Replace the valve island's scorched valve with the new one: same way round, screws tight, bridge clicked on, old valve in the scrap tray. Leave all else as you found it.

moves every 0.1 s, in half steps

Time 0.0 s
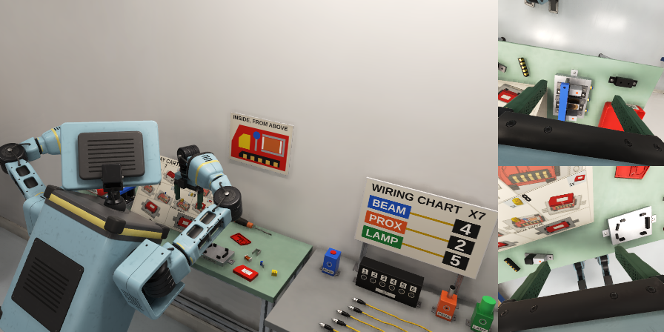C523 R448699604500600500583500444110e490662543 L334698650500600500417500556110e278657600

hold
B500499500
B501496500
B502493501
B502489502
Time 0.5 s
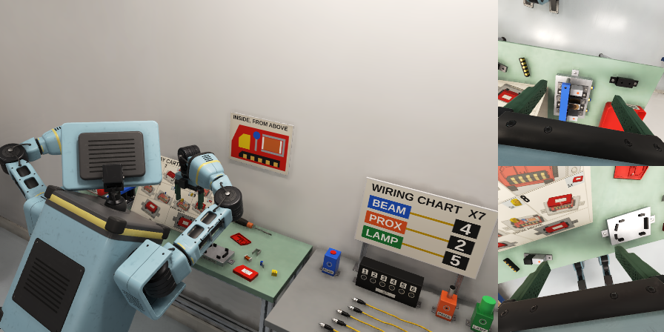C523 R449699604500600500583500444110e491662542 L336698649500600500417500556110e279657599

B503485502
B504482502
B505479502
B505476502
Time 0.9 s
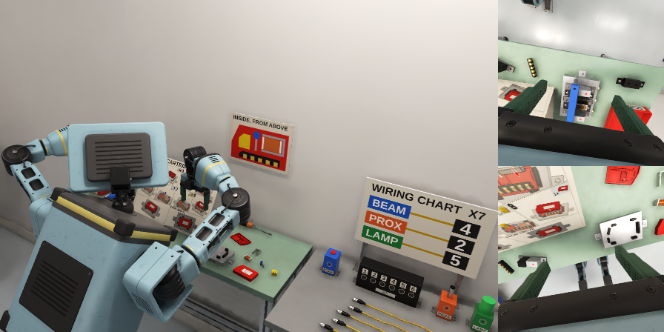C523 R455699601500600500583500444110e498662540 L342698646500600500417500556110e286657596

B506473503
B507470504
B507468504
B507466503
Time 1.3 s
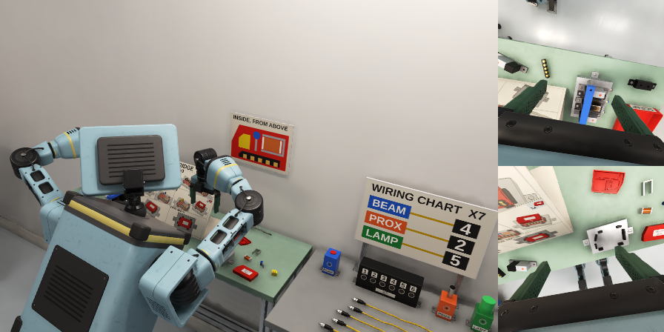C523 R467699597500600500584500445110e510662537 L353698641500600500416500555110e297657590

B508464503
B508463504
B508462505
B508461505
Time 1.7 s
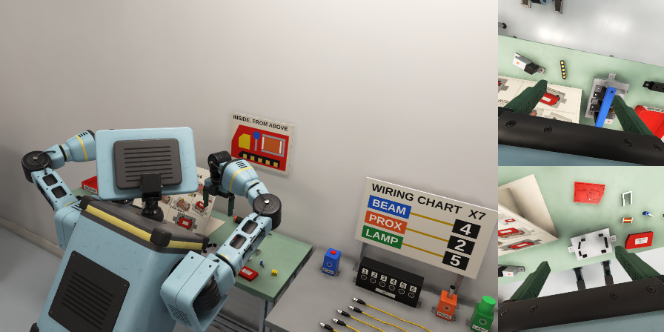C523 R481699592500600500584500446110e525662532 L366698635500600500416500554110e311657583

B509461504
B509461504
B509462504
B508463504
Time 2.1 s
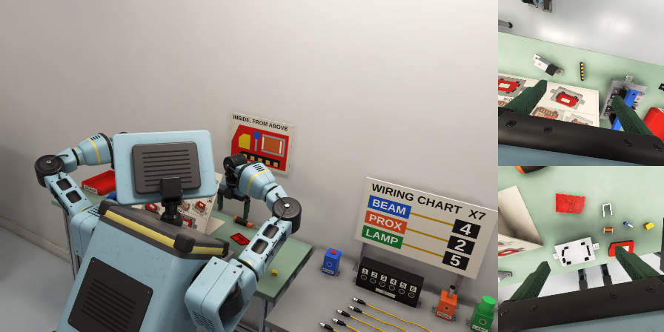C523 R496699587500600500585500447110e541662528 L381698628500600500415500553110e326657576

B508464504
B507465504
B507467504
B507469504
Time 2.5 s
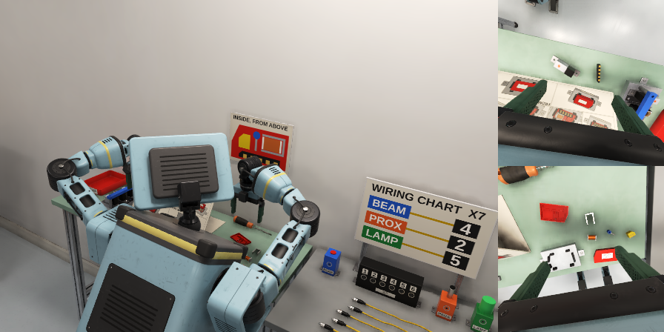C523 R509699583500600500586500448110e555662524 L394698622500600500414500552110e340657569

B506471503
B506474503
B505477502
B504480502
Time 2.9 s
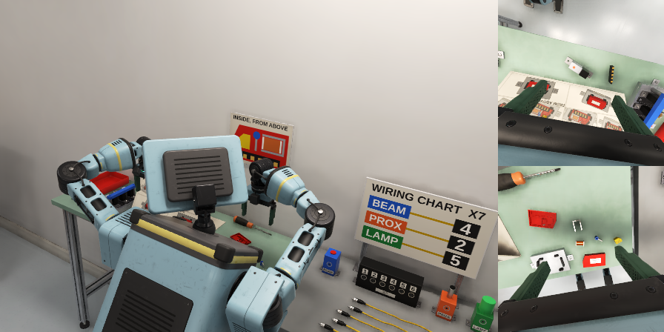C523 R520699580500600500586500449110e566662521 L404698618500600500414500551110e350657565

B504483502
B503487502
B502491501
B501494500
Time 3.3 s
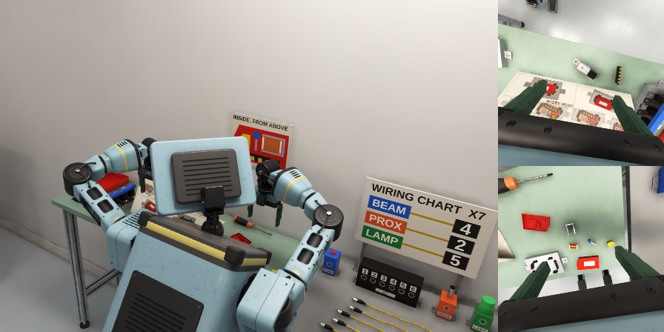C523 R525699578500600500586500449110e571662520 L409698616500600500414500551110e355657562

hold
hold
hold
R506498494502514502460
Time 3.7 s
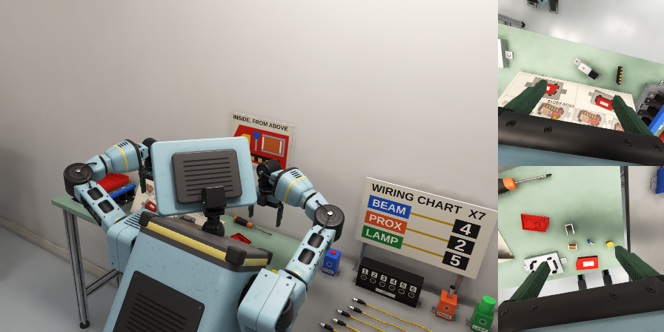C523 R525699578500600500586500448109e573662519 L409698616500600500414500551110e356657562

R517496485504532506460
R529492476503550510460
R538488470503566514473
R542486466501576518500
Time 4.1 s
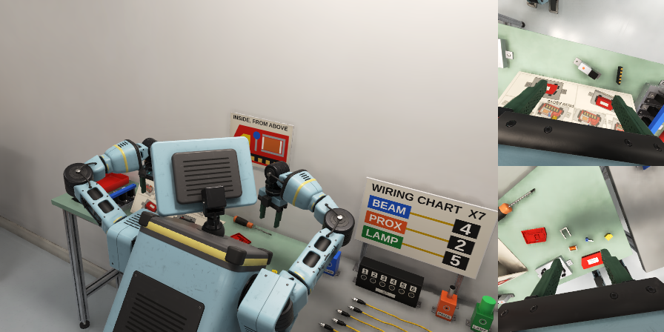C523 R531697573494600504563507423060e580662513 L409698616500600500414500551110e356657562

R542488466501578520500e556498441
R542488464499578520500e552496437
R542486464495578520500e548500437
R542486464493578522500e544502436
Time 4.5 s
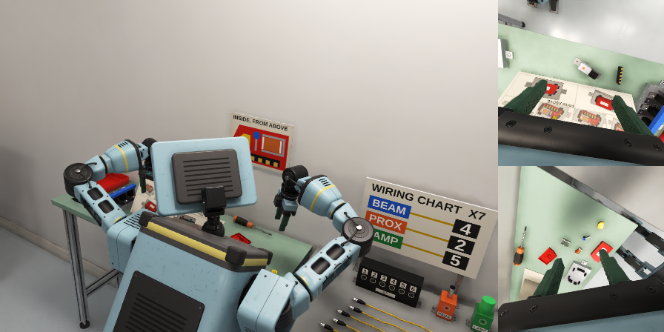C523 R540694566483598510508511401060e592662500 L409698616500600500414500551110e356657562

R542486464491576523500e540502436
R542486464490576525500e538504432
R544486465488576527500e534506432
R544488465484574527500
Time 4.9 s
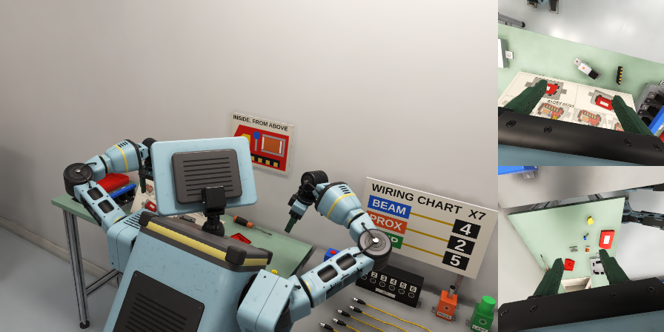C523 R551691557471594517445498416060e601664481 L409698616500600500414500551110e356658562

R542486466482574527500
R542486464482574529500
R542486464480572531500
R544486465478570533500e516510437
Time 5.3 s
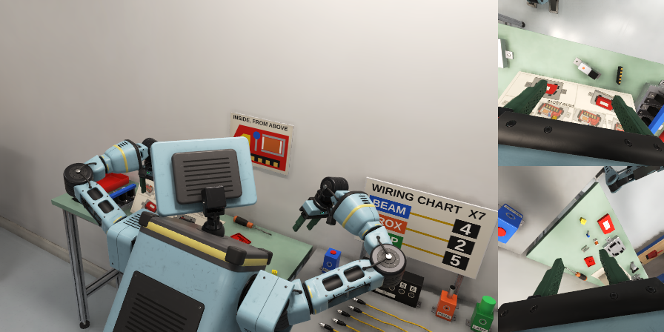C523 R559688550462590522415476453060e605666471 L409698616500600500414500551110e356657562

R544486465474568533500e512506437
R544486465474568535500
R542486464472568534500
R542486464470566536500
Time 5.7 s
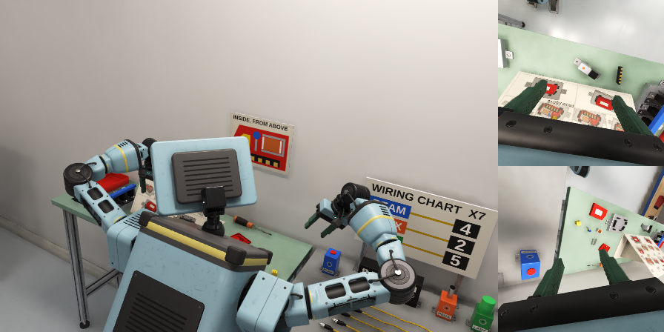C523 R568685542452584527414449506060e608668458 L409698616500600500414500551110e356657562

R542484464468564536500e507526456
R542486466468560536500e504524460
R540488468468554534500
R529490478476540527500
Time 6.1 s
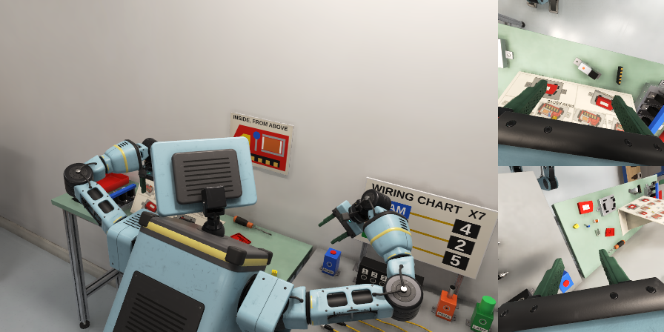C523 R577682535444576532444437553060e608673448 L409698616500600500414500551110e356657562

R519492485483526517500
R508496492492514508500
R502500498498504502500
hold
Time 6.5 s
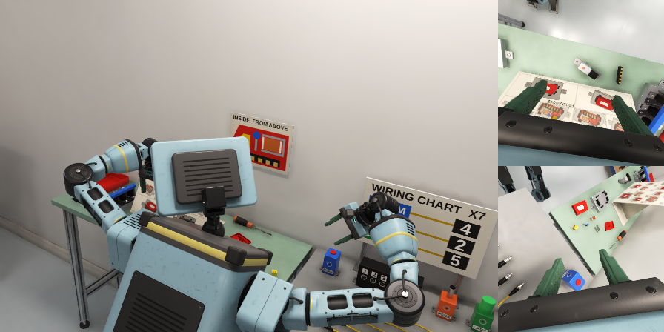C523 R580681533442574534457437564060e608674446 L409698616500600500414500551110e356657562

hold
hold
hold
L498502498
L496502498500502498500
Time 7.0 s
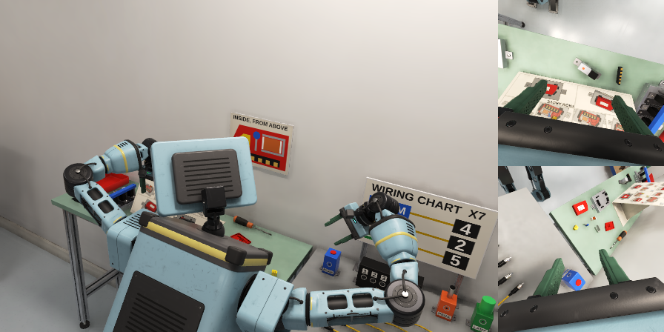C523 R580681533442574533456437564060e608674446 L409698616500600500414500551110e356658562

L494504496498504496500e492508496
L492506494498506496500e490508493
L492508492498508496500e488512493
L492508492498508496500e488516493
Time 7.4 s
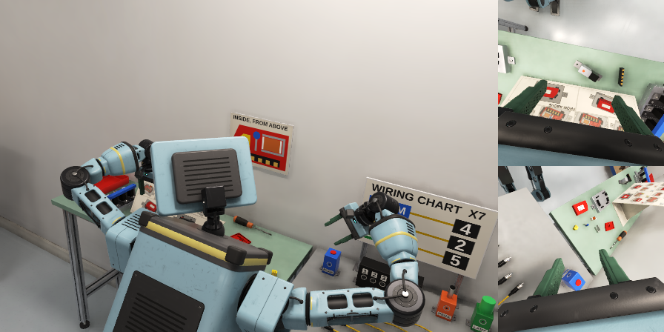C523 R580681533442574533456437564060e608674446 L408700614504600499417504555110e354660561

L492512492498510494500e486520491
L493514490498512492500e485524491
L495514488498514492500e484526493
L497516486496516492500e486526495
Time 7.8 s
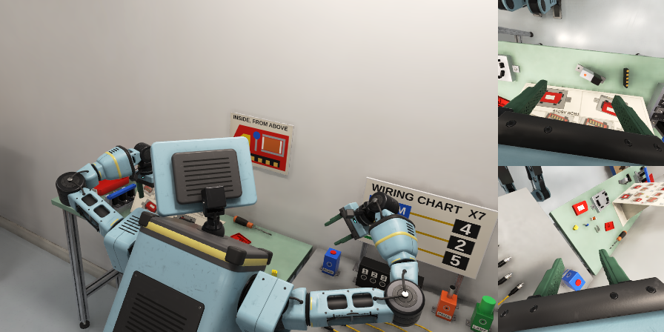C523 R579681533442574533456437564060e608674446 L406703612509600497423509563110e350665559

L501518484497518490500e486534497
L507520484499520488500e486538497
L511522485499524488500e490538501
L515520483499526488500e492538504
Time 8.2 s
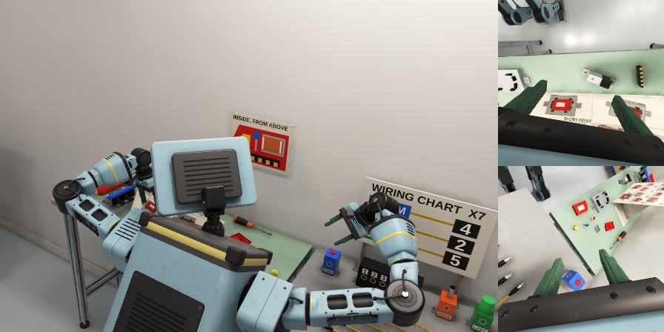C523 R580681533442574533456437564060e608674446 L408707608517598493435516574110e348673558

L521520481499528488500e496540508
L525520483499532488500e499540512
L531520482501534488500e501540514
L537516480503536486500e505540518
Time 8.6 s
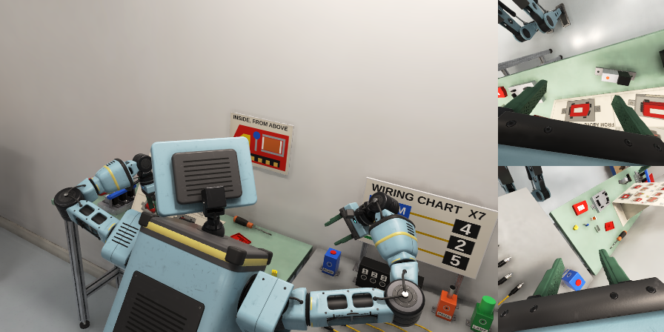C523 R580681533442574533456437564060e608674446 L414711604524596489457521588110e347681561

L541512480503538486500e509538523
L543510481503540488500
L547508479505542490500
Re498500500 L549504479507542490500e520526531
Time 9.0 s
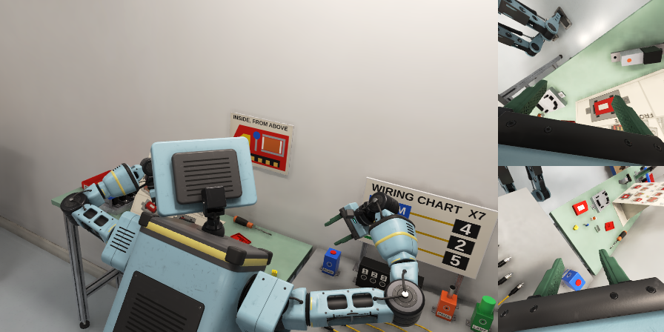C523 R580681533442574533456437564060e608674446 L424713600528595484488520597110e350689566

L549502477509544490500e522518531
Re498498498 L549498477508544492500e526510532
L550498475508546494500e526506536
L548492475512546495500e532502536
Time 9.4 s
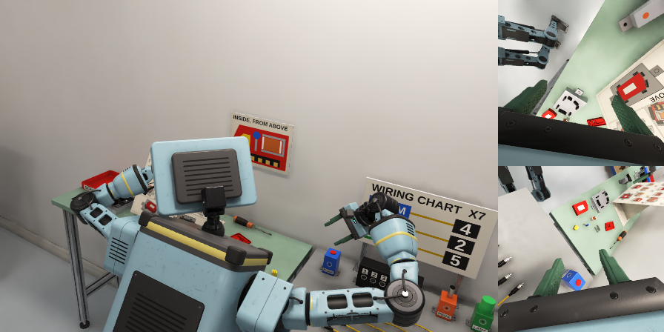C523 R580681533442574533456437564060e608674445 L435713595526595481522513597110e356692574

L544492475512544497500e530494534
L540492474512544499500e532488532
L535490476512542501500e530484530
L531490476514540501500e530480528
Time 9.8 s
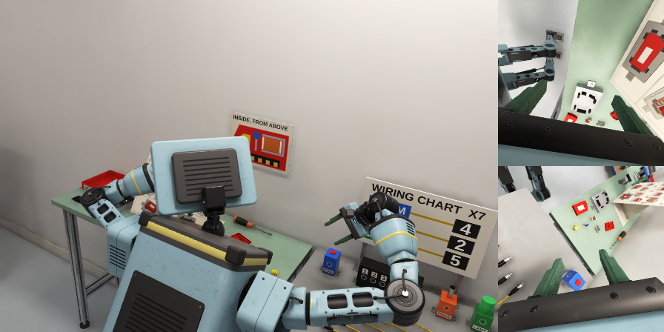C523 R580681533442574533456437564060e608673445 L443711589520596483552504585110e363690581

L527490478514538503500e527478524
Re500500498 L523488479512536505500e529474522
L521490481512534505500e527472518
L517492483512532505500e525472514
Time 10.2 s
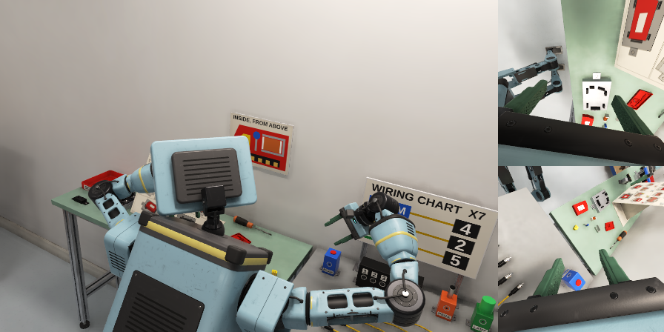C523 R580681533442574533456437564060e608673445 L448709585513598488573499568110e369685585

L513492485512530507500e521470511
L509492486512526507500e521472509
L507492488510522507500e518474507
L507494490508520506500e514474505
